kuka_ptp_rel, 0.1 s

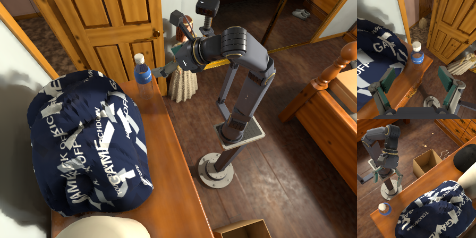R joints -49 -5 -31 55 -50 97 -135, 439 -93 1527, 52 -60 -61, -75 -66 -1, 96. Camera 541 315 1920, -17 -46 -87, -94 33 1

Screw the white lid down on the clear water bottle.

; hold
